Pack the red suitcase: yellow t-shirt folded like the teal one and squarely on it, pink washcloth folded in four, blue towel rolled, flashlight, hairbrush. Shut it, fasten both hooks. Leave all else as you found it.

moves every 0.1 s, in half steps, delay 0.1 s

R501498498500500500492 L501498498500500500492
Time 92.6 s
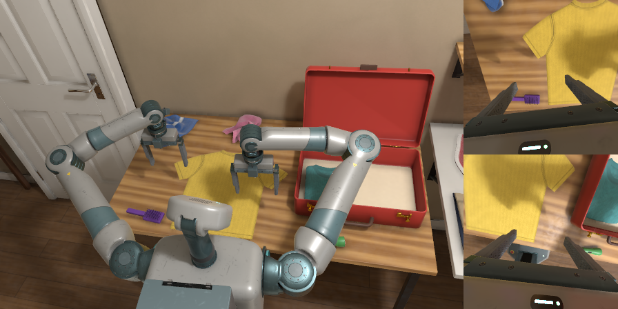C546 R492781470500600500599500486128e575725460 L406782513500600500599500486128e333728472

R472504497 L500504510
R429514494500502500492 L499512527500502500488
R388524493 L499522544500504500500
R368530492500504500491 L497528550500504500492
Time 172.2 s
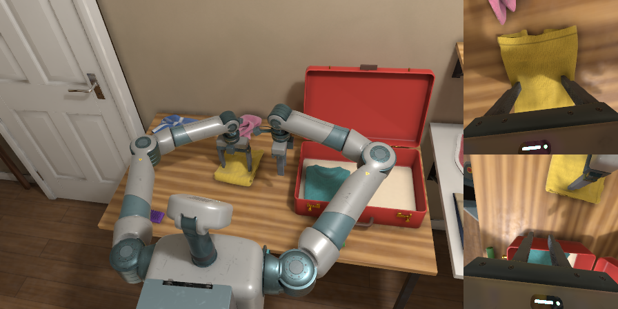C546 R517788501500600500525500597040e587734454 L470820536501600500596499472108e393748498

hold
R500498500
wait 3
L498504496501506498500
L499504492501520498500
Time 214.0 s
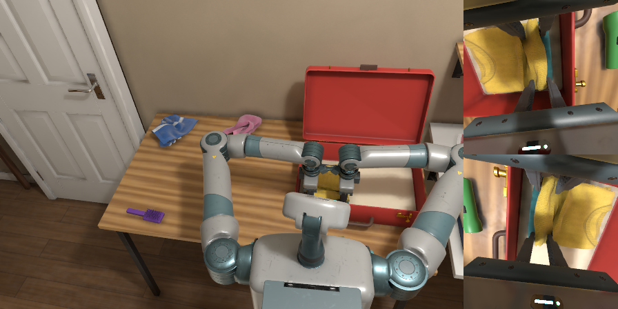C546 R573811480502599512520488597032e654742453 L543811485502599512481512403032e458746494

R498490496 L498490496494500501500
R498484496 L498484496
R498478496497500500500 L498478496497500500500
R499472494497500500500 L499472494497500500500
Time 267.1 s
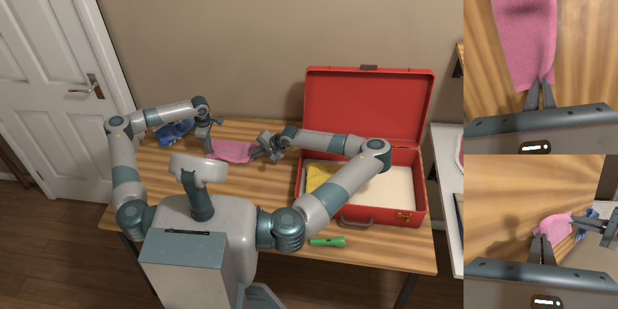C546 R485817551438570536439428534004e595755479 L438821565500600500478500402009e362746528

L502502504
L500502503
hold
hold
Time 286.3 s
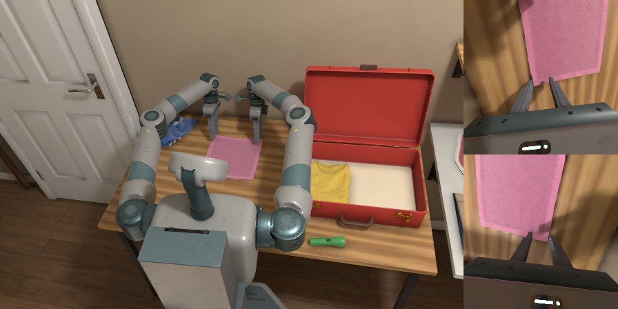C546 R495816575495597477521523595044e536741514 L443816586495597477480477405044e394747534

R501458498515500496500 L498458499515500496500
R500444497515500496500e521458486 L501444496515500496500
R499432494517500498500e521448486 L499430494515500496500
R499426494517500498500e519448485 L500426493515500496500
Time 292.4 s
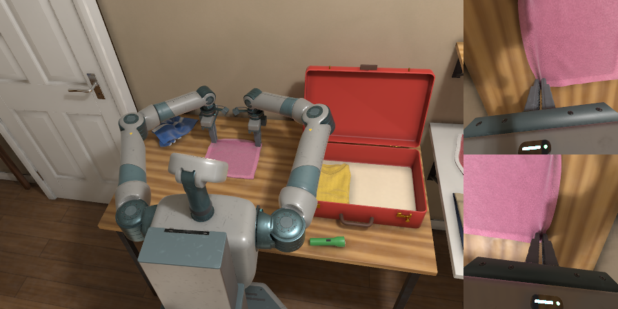C546 R495822572500600501522499597008e551737509 L443822583500600500478500402006e375747532

R498460489510500497500 L497462488512502497500
R498452486512500497495 L497454488515500496500
R498452483512500497500 L496454485514500495500
R498456483512500497500 L496458485512500497500
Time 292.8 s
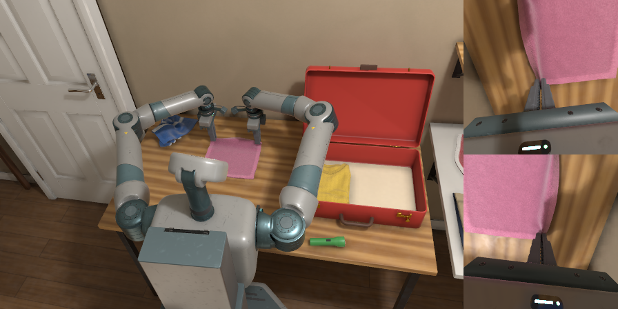C546 R494816570502600507522493597003e553733507 L443816581502600507477507403006e371744530

R496460479512500497500e508466489 L495462481512500497500
R494462478512500497500e511464486 L497462478512500497500
R495462471512500497500 L493462472512500497500
R494464468512500497500 L494464468512502497500
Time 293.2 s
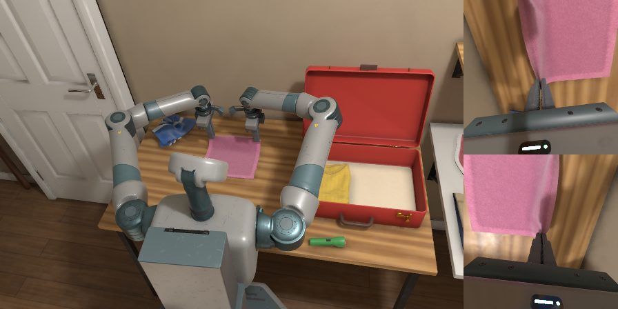C546 R494810567503599514522486596003e556727505 L442810578504599514478515404005e365741529

R492466464514500495500 L492468464514502498500
R492472461514500498500 L492472464515500496500e468482486
R490474460515500496500 L492476461514500495500e466484485
R491478458514500498500 L490478460512500497500
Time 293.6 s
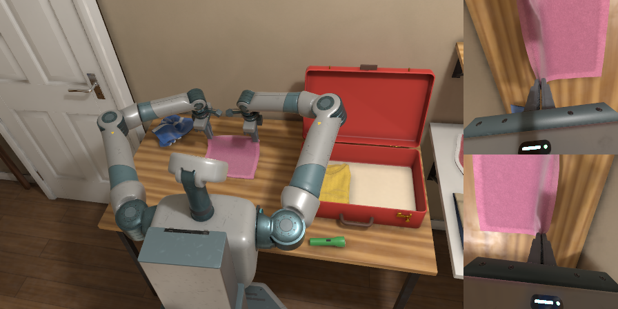C546 R492804561505597522522478595003e558721502 L441805573505597523478523405005e359738526

R491480456512500497500 L491480456512500497500
R492482454512500497500 L488484456512500497500
R491486453512500497500 L491488456512500497500
R491490453514500495500e499476492 L491490456512500497500
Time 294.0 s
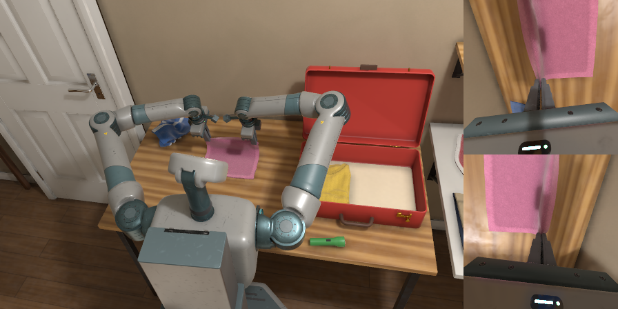C546 R491801554507595529521470593003e560717499 L439802566508595530478531407005e353735523

R491494453514500495500e495478494 L491494456512500497500
R491498453514500495500e494482495 L489498454512500497500
R491502453514500498500e495488496 L489502454514500498500
R491506453514500498500 L489506454514500498500
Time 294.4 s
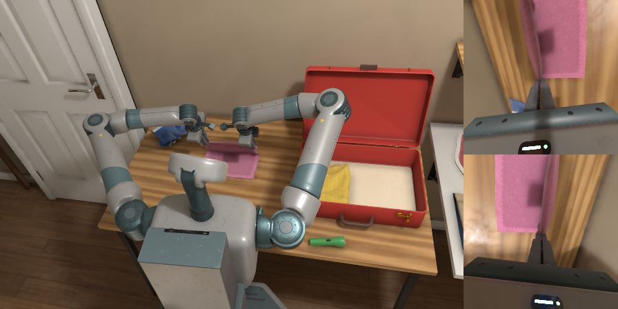C546 R489800547509593537521462590003e560712497 L437802559509592537479538410005e348735521

R489508454514500498500 L491508456514500498500
R491510456512500497500 L490510457512500497500
R490512457514502495500 L491512458514500495500
R491516458514502495500 L492514461514500495500
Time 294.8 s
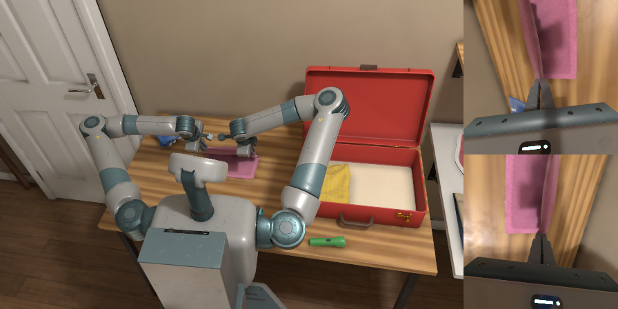C546 R487802539510589544520455587003e559711497 L436803552511589544479546413005e344736519

R492520461514500495500 L493518462512502497500
R493524462514500498500 L494522465514502498500
R495526466514500498500 L494526468514500498500
R495528471514500498500 L495528471514500498500
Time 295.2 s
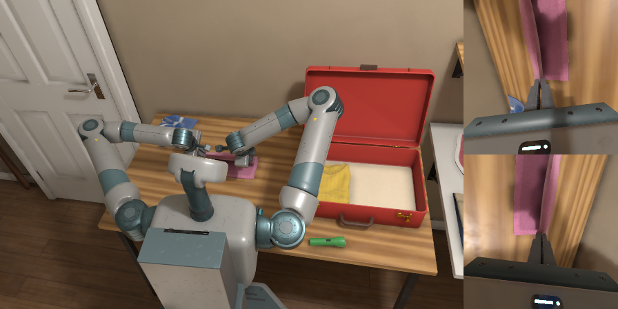C546 R486806533512585551520448583003e554711500 L434806546513585551480553418005e342739518

R497530475514500495500 L495530476512500497500
R496532479514500495500 L496530479512500497500e500530503
R496534482515500496500 L496530482514500495500
R498534483515500496500 L498532486514500498500
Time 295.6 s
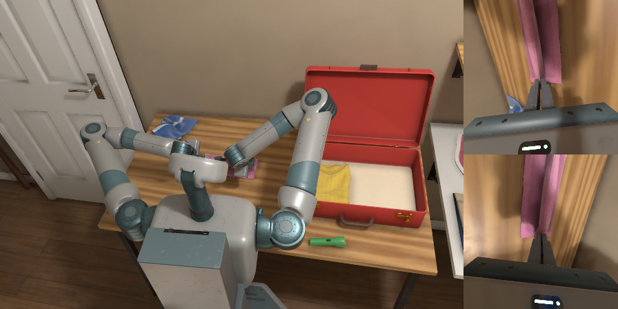C546 R485811529514581557519441579003e549715503 L433812542515581558481559422005e341744519

R498536486515500496500e462536527 L499534492514500498500
R498536489512500497500e462536524 L501526496
R500526493510500497500
hold
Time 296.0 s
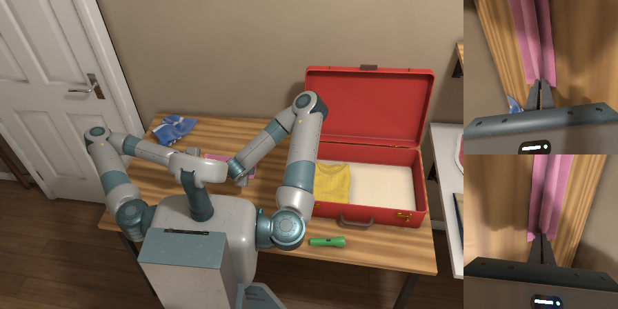C546 R484817527516576563517435574003e543721508 L433817541516576563482565426005e342750520

hold
hold
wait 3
R502500501
hold
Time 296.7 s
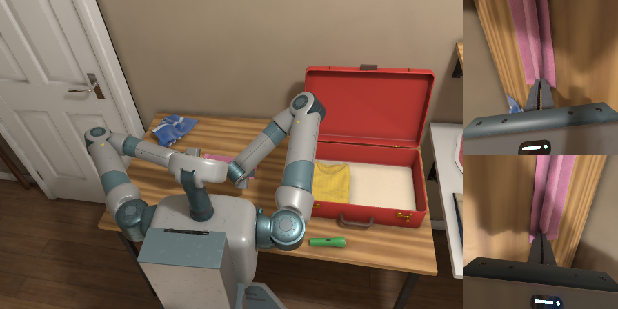C546 R484818527516575564517434573003e541723509 L433817541516576563482565426005e342751520

hold
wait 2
R502498504 L502496504
R506498509 L503492510
R505498514 L503490512
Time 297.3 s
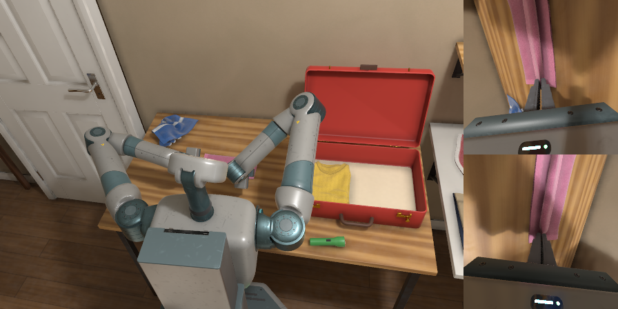C546 R484818528516575564517434573003e541723509 L433817541516576563482565426005e342751520

R506496515502500501510 L503490512500500500505
R505496514502500501508 L503490512
R504494511502500501515 L504490511500500500511
R504494511500500500500 L504488511
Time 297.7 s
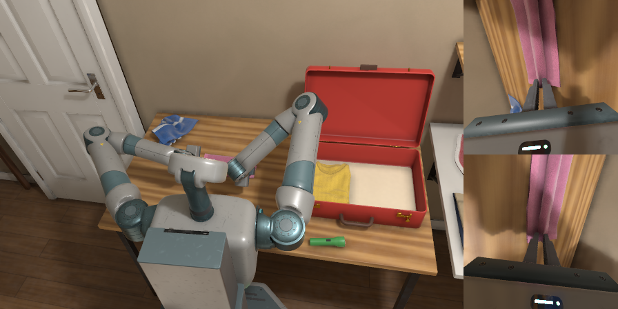C546 R485818530516575565517434573012e543723508 L433816544516576563482565426010e342750519

R503492510500500500521 L503488510500500500510
R503488510 L503488510
R504488508500500500523 L504488508500500500511
R502486507 L504488508
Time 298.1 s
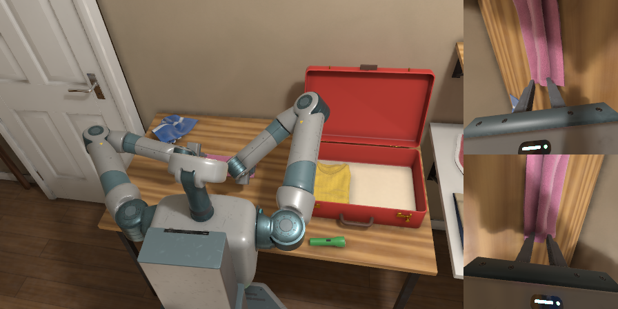C546 R486817532516575564517434573032e544722507 L434814546516576563482565426031e342748519

R502488507 L505490506
L502492504
hold
L501496498
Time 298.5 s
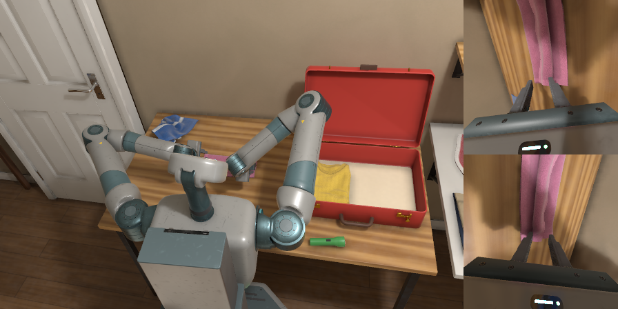C546 R486815534516575564517434573042e545720506 L434813547516576563482565426042e342747519

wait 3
R501498498
hold
hold
R500492493 L500494493
R498486486497500500500 L498488486499500502500
R497480480496500502500 L497480480496500502500
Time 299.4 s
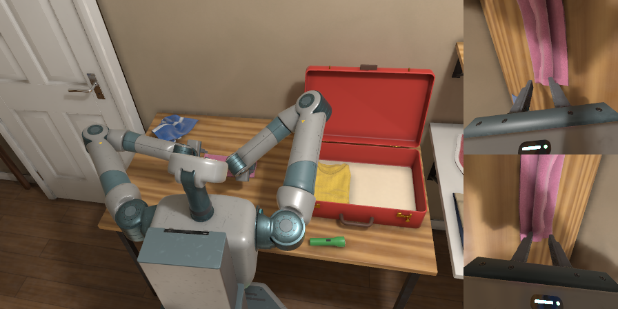C546 R486815534516575564517434573042e546720506 L434813547516576563482565426042e342747519

R497478480493500502500 L497476480493500502500
R498476483490500503500 L498474483492500501500
R498474486489500502500 L500472487490500503500
R498472489488500503500 L498470489488500503500
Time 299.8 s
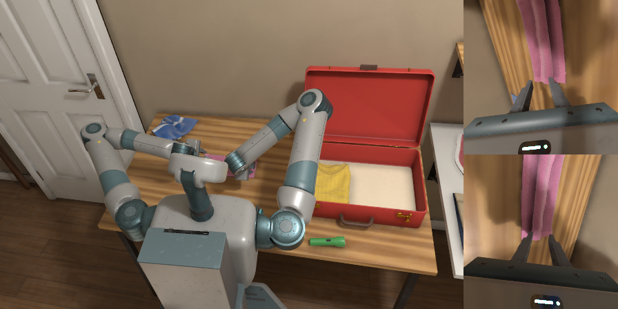C546 R485812531515577562518436575042e547717505 L434809544515578560481562424042e342744519

R498468489485500504500 L500468490485500504500
R500466490482502504500e529466475 L500464493482500504500e502456494
R500464490478500506500e532466471 L500464493478500506500
R500460493475500506500 L500460493475500506500
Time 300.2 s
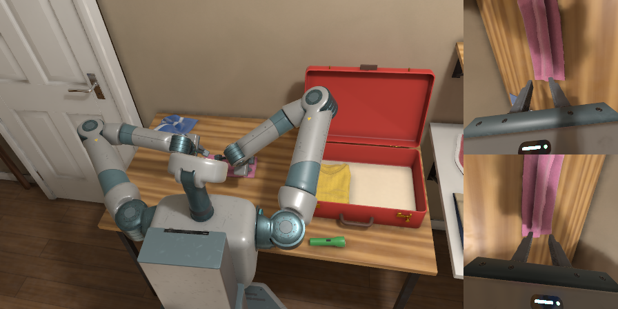C546 R485807529514582555519443580042e550712502 L433805543513583554480555419042e341738518

R500458493471500508500 L500458493471500508500
R499454494468500509500 L502454494467500507500
R499454494466500509500 L501452496464500508500
R500450497463500509500 L502448497463500509500
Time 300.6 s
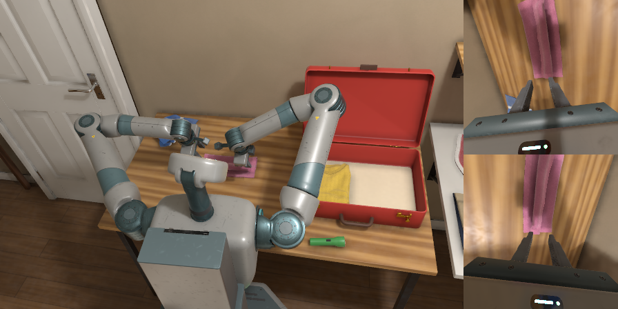C546 R485800528511590541521457588042e556707497 L433798542510591540478541412042e342731517

R500450497463500509500 L501450496463500509500
R500462497471500508500 L502462497472500507500
hold
hold
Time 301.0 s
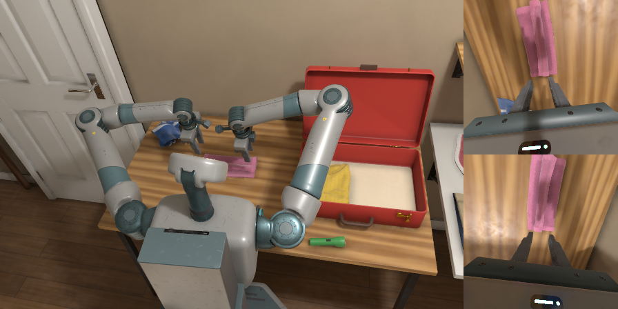C546 R485793528506597522523477595042e561706493 L433790542505598520476521405042e346726518

hold
hold
hold
R486522502489500502512 L508524493489500504512
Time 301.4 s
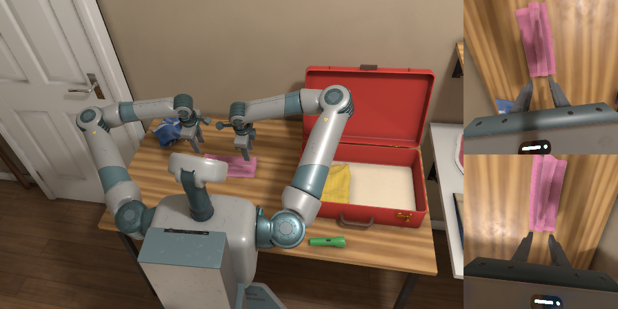C546 R485792528505598520523480595042e562706493 L434790542505598518476518405042e346725518

R469544504476500505524 L514550491478500506524
R458560509470500507500 L521570489471500508500
R457564510468500509512e463562545 L520574490472498507512
R462560507472500507500 L518568489475500506500
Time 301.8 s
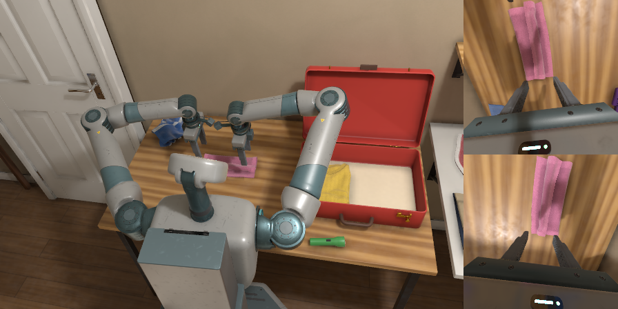C546 R481797529503600510523490597066e558712498 L435796541502600508476509403066e350729521

R470558503478500506512 L515562486481500505512e536536522
R476554502484500505500 L513558490485500504500e527534518
R484554501489500504500 L509556492490500503500e522532514
R491554498 L504554495e508532509
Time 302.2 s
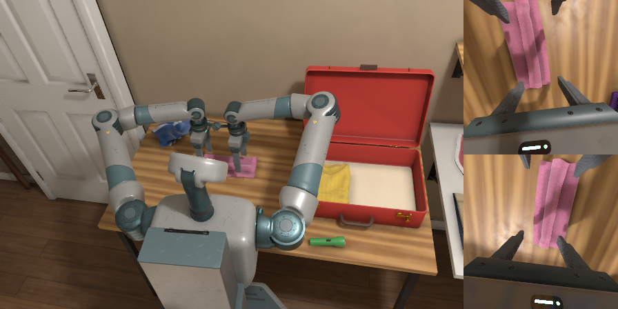C546 R475808530499600495523505597090e553721504 L438807539499600496476495403090e356735525

R497554498 L501552496
R500548497 L501542496
R501538496 L501532496
R498524489 L498520489
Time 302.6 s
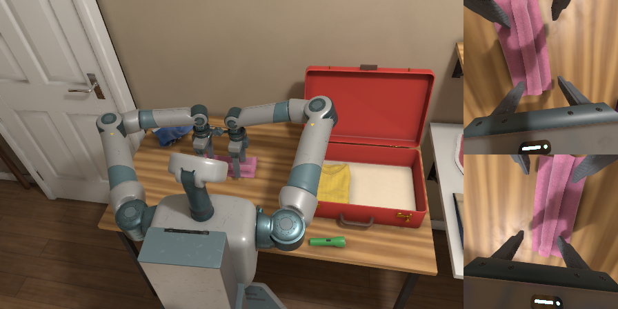C546 R474817530498600492523508597090e552727506 L438816539498600493476493403090e357740526

R497510480 L496510482
R495502471 L493502472
R492498464 L492498464
R492496461 L492496461
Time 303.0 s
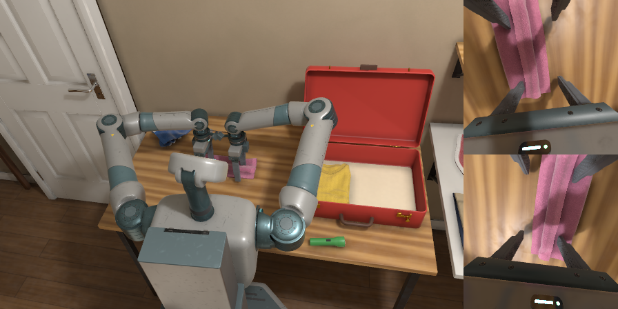C546 R474820528498600493523507597090e552728507 L438819537498600494476493403090e356741526

R492494461 L492494461
R492490461e497486498 L493490462
R492486464e494486498 L492484464
R493474467 L493472467
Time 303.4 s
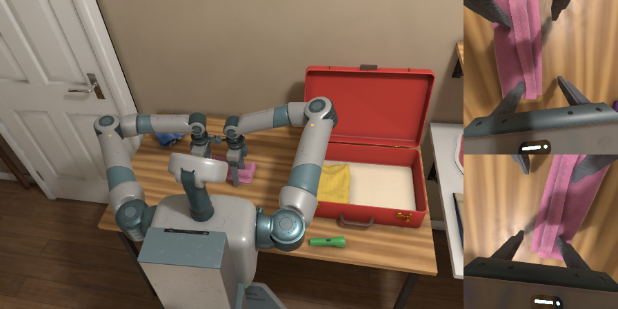C546 R472819522498600493523507597090e552727506 L436818531498600494476494403090e354741525

R493462470 L493460470
R495444474 L495444474
R495434476 L497434475e494460491
R498446483 L498446483
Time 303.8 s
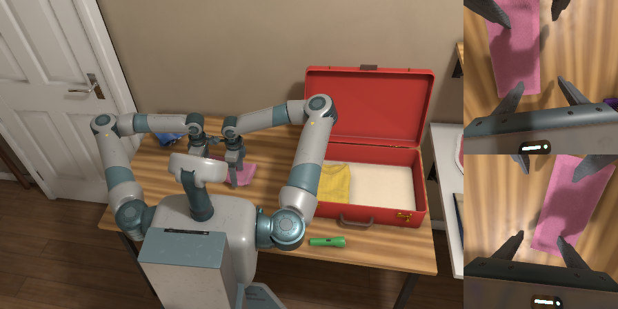C546 R471814517498600493523507597090e552723505 L435813526498600494476494403090e352738523

hold
hold
L501498498
hold
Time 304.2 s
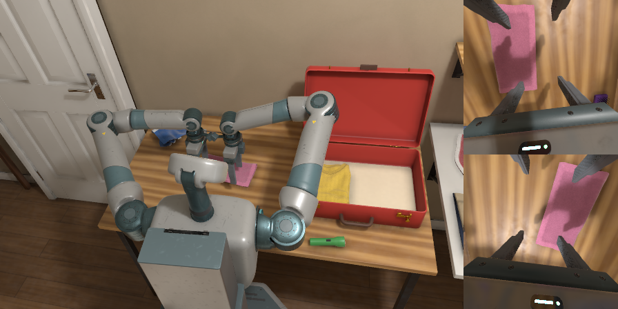C546 R471807515498600493523508597090e552719503 L435806524498600494476493403090e352733522

hold
hold
R500498497
hold
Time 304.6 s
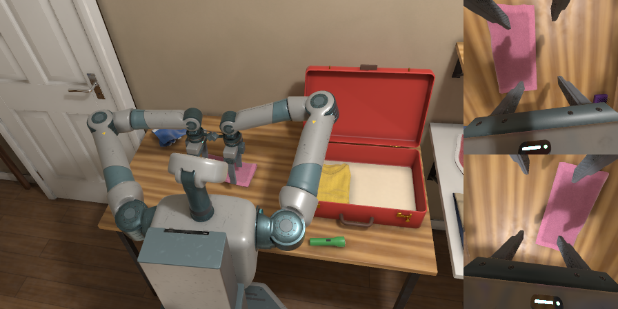C546 R470807515498600493523508597090e552719503 L435806524498600494476493403090e352733522

hold
R505498504500516500496 L497496500501498498497
R512498511501530498492 L495494504502496497494
R516498515503542500500e514490491 L491490506505494496500
R518498516503546500496e516488489 L487488510505492496496
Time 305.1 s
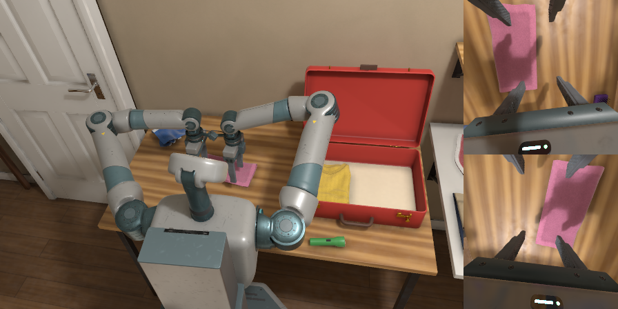C546 R471807516498600493533508594082e553719503 L434806524499600494477494403084e351733522

R518498516502546501500e516490489 L483486512505492496500
R518500516502546501496 L480486517505490496500
R515500516502544501500 L475486519505490496500
R516500515503542500495 L471486521505488496494
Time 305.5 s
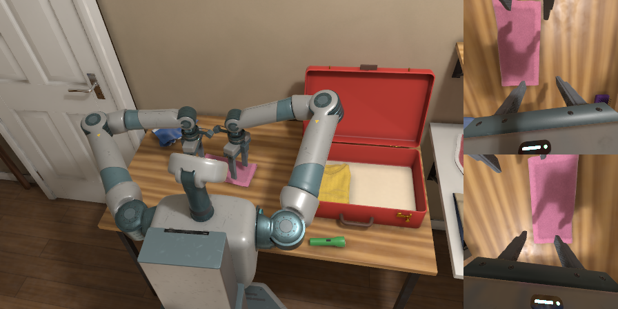C546 R474807519496600495556507582074e555717501 L431804527502600497482497402080e347733520

R515500514503542500500 L469484524504488495500
R516500512503542500496 L465482526504486495497
R514500511502540501500 L463482529502486497500
R514500511502540501496 L459482531504484498497
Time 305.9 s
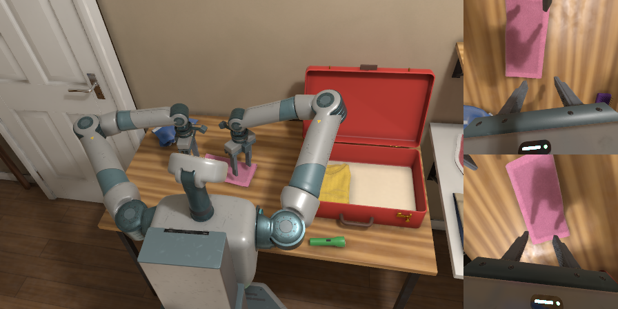C546 R477808522495600497575506566065e557716500 L426802531504600499489500401071e341733516

R514500511500538500500 L457482533504484498500
R513500510500538500496e505492494 L453480535504482498497
R511500508500536500500e505490494 L452480537502482497500
R512500507502536501496 L451478538502482497497
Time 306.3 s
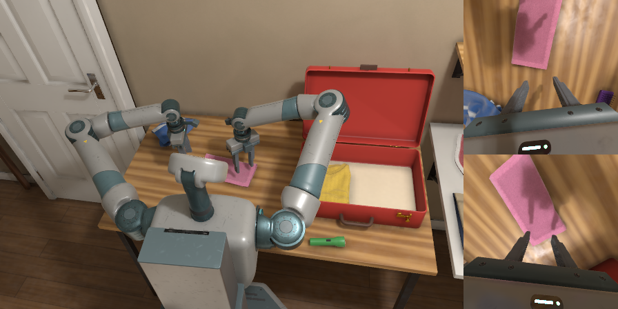C546 R479808524494600498587506548057e559715499 L419799537506600502499502400065e334733512

R512500507502536501500 L450478540504480495500e466496472
R512502507502536501496 L447478543505480496497
R511502506499534502500 L445476543504478498500
R510502503499534502495 L442476544504478498497
